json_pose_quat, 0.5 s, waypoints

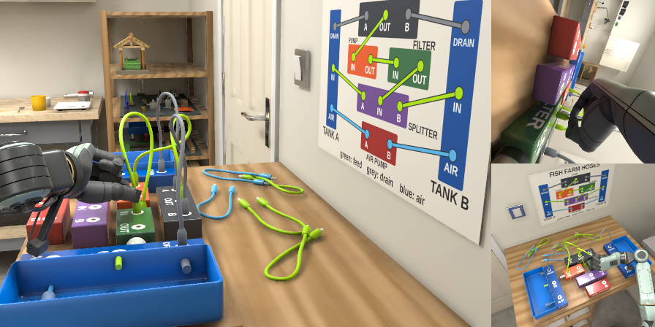R 547 51 96, 86 35 -36, -34 94 8, 0, tips 22 47 129, 25 64 132, 8 54 76, -14 51 68. Base. Camera 532 -835 371, 22 94 -25, 97 -23 0
{"arm": {"position": [0.547, 0.051, 0.096], "rotation": [0.548, -0.122, 0.817, 0.132], "gripper": 0.000, "thumb": [0.022, 0.047, 0.129], "index": [0.025, 0.064, 0.132], "middle": [0.008, 0.054, 0.076], "ring": [-0.014, 0.051, 0.068]}, "base": [0.000, 0.000, 0.000]}

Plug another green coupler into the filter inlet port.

{"arm": {"position": [0.548, 0.052, 0.100], "rotation": [0.542, -0.123, 0.821, 0.130], "thumb": [0.026, 0.072, 0.112], "index": [0.030, 0.039, 0.113]}}
